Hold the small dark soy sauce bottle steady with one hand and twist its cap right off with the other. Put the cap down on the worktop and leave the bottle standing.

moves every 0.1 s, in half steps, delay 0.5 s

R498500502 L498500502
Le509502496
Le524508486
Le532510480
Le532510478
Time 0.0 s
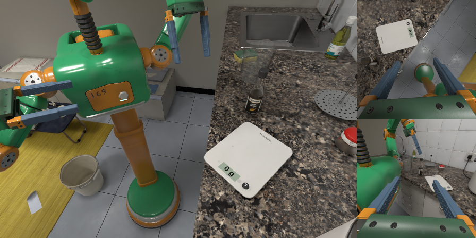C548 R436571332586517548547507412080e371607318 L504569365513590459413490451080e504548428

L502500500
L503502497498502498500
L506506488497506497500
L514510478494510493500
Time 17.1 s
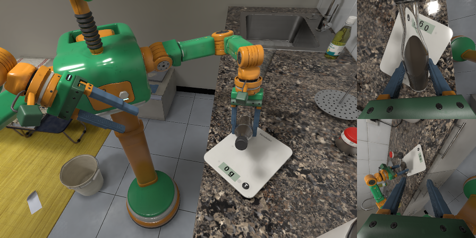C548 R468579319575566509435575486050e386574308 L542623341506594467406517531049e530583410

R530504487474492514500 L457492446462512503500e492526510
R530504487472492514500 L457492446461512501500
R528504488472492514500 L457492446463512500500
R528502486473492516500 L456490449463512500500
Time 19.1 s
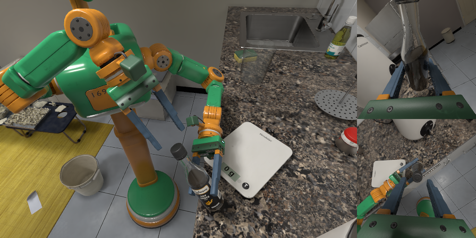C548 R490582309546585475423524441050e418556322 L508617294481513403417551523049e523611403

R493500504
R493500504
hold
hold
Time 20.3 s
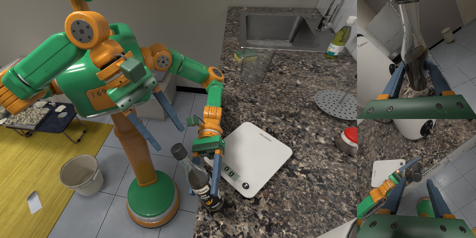C548 R490583309546585475423524441050e418557321 L508617294481513403417551523049e523611403

R498506502
hold
hold
R496498501500500498460
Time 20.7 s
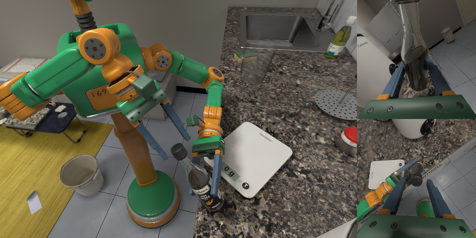C548 R494590307546585475423524441050e420560320 L508617294481513403417551523049e523612403

R496500501500500498460
R496500501500500500460
R497500503500500500470
hold
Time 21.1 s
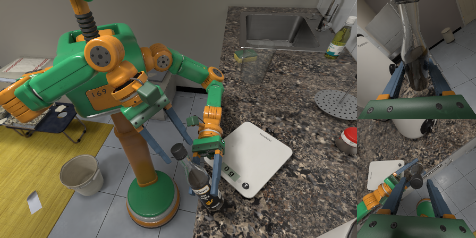C548 R494591306546585475423524441050e420561320 L508617294481513403417551523049e523612403

hold
hold
L496498501500500500510
L496498501500498500507
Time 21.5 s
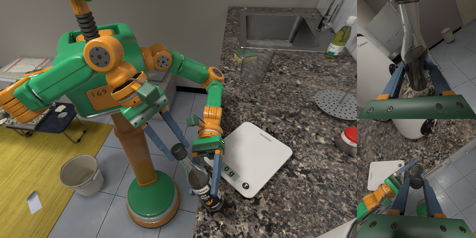C548 R494591306546585475423524441030e420561320 L508617294481513403417551523049e523611403

hold
hold
R496498501503506497500
R496498501509520494500
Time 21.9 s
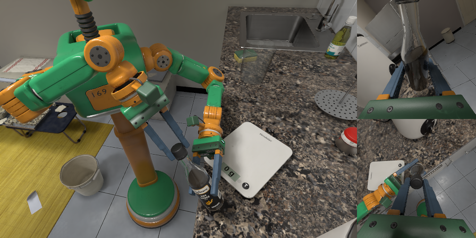C548 R494591306546585475423524441030e420561320 L508617294481513403417551523049e523611403

R497498503522542487500
R497498503538568479500
R496498501549586472500
R494498501551592470500
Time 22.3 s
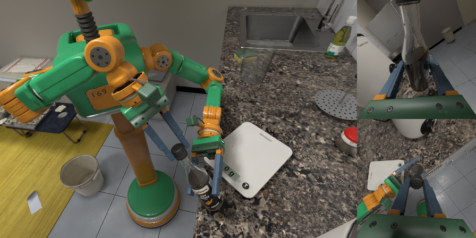C548 R494591306546585475423525441030e420561320 L508617294482513403417551522056e522612403

R495498503551594472500
R497498503551594472500
R497498503544580476500
R497498503531554483500
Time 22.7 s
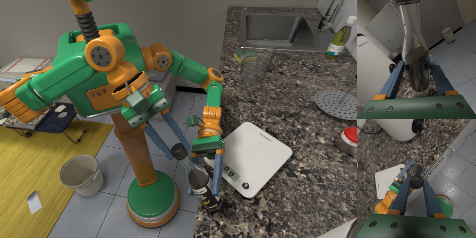C548 R495591306546585475411542481030e420561320 L508617294482513403417551522056e522612403

R496498501518530490500
R496498501507514494500
hold
hold
